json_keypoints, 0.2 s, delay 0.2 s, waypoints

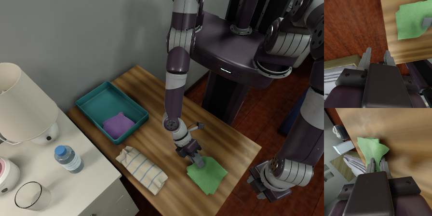R 402 175 25, -1 66 -75, -8 -75 -66, 17. L 386 373 141, -9 -1 -100, -42 -91 5, 40. Base. Camera 706 275 790, -43 -42 -80, -68 73 -2
{"right": {"points": [403.4, 95.5, 114.7, 403.8, 189.1, 37.3, 401.0, 161.2, 12.6]}, "left": {"points": [397.6, 374.0, 260.9, 373.7, 345.9, 142.9, 398.7, 400.3, 140.0]}, "base": [0.0, 0.0, 0.000]}

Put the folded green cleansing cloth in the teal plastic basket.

{"right": {"points": [404.3, 100.3, 113.8, 404.0, 189.1, 31.9, 402.0, 168.5, 14.1]}, "left": {"points": [397.7, 373.8, 260.2, 373.8, 345.6, 142.2, 398.8, 400.1, 139.3]}, "base": [0.2, 0.1, 0.000]}
